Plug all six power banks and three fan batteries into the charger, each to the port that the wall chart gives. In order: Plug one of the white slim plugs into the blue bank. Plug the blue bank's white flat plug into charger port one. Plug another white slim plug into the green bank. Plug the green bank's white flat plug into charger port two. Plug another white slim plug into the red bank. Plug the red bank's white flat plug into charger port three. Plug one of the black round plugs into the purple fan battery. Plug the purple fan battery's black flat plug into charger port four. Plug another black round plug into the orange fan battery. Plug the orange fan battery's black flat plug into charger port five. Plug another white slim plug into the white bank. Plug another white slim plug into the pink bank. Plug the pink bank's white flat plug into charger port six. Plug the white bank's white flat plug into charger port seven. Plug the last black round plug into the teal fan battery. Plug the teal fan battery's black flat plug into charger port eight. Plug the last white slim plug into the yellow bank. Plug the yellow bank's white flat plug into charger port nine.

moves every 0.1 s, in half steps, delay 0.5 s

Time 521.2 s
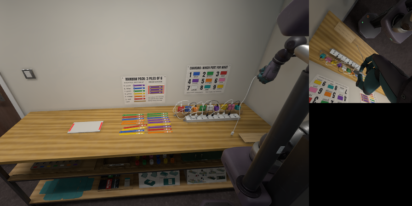C532 R663582458482555581497582444002t516534607i519557609m507546563r490543555l478542551e701566357

R487494507492450471500e459464519
R485494507495450468500e454460506
R484492505499448468500e453458492
R486492505503448468500e461466491
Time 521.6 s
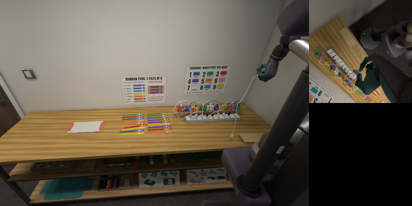C532 R661581459468566568522575438002t519534607i520557609m507546562r490543555l478542551e699563366

R486494505507448467500e471474484
R486494505512446469500e474476476
R486496505516444469500e486486473
R482494503516444471500e500498478
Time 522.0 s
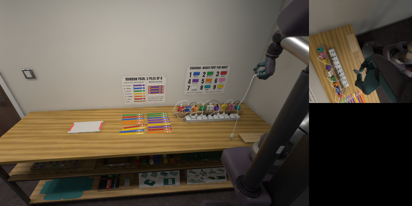C532 R658581460462574555551567445002t519534607i519557609m507545562r490543556l478542551e693559371

R478496504516440473500e515512489
R470498506514436475500e524520498
R460500507512430477500e527522510
R450502508510426477500e526524522
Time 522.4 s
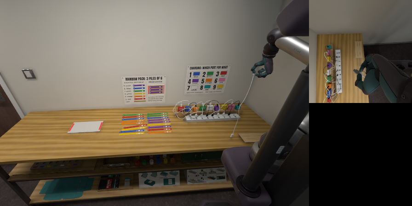C532 R656580461461579547575557466002t519534607i519557609m507545562r490543556l478542551e688554369

R443502509508422477500e524524530
R443502509508426479500e523524532
R456500506505446486500
R474500502503468492500
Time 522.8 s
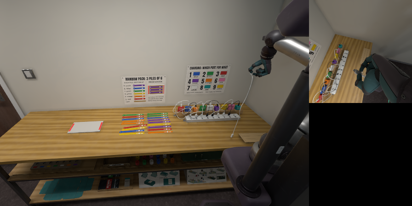C532 R652580462458581540589546498002t519534607i519557609m507545562r490543556l478542551e689555367

hold
hold
hold
hold
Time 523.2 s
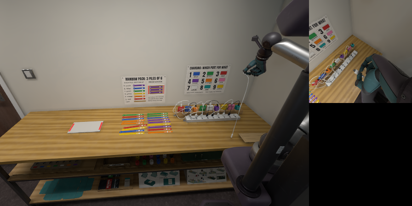C532 R644580463455585526586535537002t519534607i519557609m507545562r490543556l478542551e693558370

hold
Rt500511494i501491494m500500501
hold
R488500501504484496500
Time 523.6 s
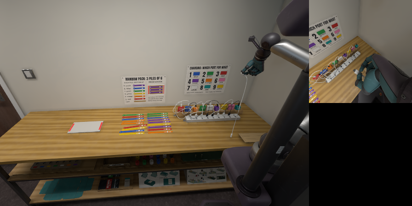C532 R641580463454586522583533545002t519534607i519557609m507545562r490543556l478542551e694560372

R468500505507460489500
R450502506511438485500
R440502507513426485500
R438504507517422485500e525540542
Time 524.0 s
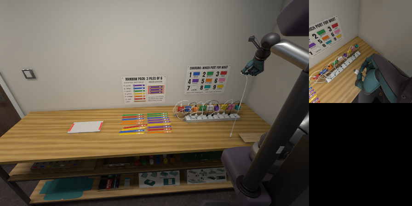C532 R641580463454586522583533545002t519534607i518557609m507545562r490543556l478542551e694560372

R438504507519422486500
R440508507521422486500
R442516507521420488500
R454540506519422486500
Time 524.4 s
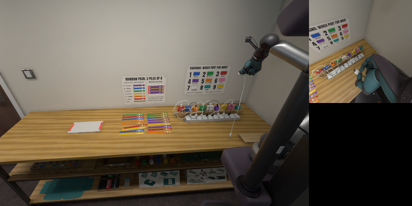C532 R637581464455588515573526563002t519534607i518557609m507545563r490543556l478542551e696562375

R466568503519422484500
R474596500517432483500
R478616498515444485500
R476628496509462489500
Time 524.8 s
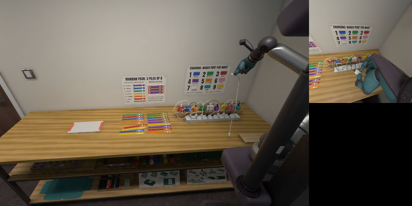C532 R627582465458591505541514590002t519534607i518557609m507545563r490543556l478542551e700568382

R469634492506478494500e525558510
R465636491
R463636491t500512493i502489493
R463636491t501514492i503487492
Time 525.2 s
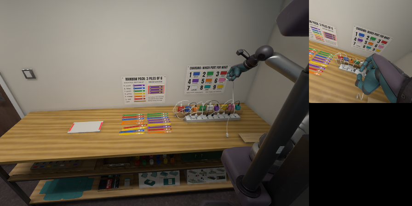C532 R622593466466594498502503600002t519534607i518557609m507545563r490543556l478542551e705581391

R463634493t501516491i503486491
R461634491t501518489i504484489
R457632491t501520488i504482488
R447630490t501521487i504481487e488534549
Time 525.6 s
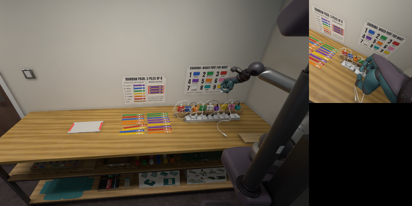C532 R617614465470595496489500599002t519534607i518557609m507545563r490543556l478542551e709591394

R439624489e475538564
R431622487t502521486e468542575
R427618488e460548581
R425618486e449556586
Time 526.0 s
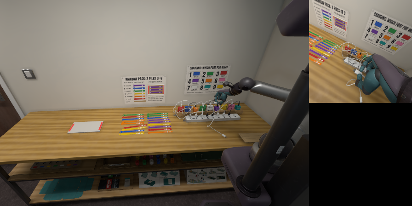C532 R611636465470595496489500599002t519534607i518557609m507545563r490543556l478542551e710596396

R425618488e443566587
R423618488e437574585
R423616488e434582580
R419614486e426588576
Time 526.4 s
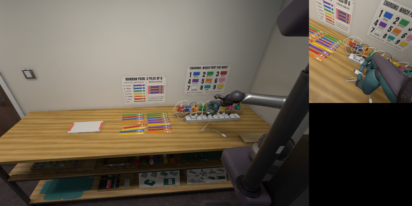C532 R602656464470595496489500599002t518534607i519557609m507545563r490543556l478542551e707602406

R415610487
R413610485e415592563
R415610487e412594553
R427602488
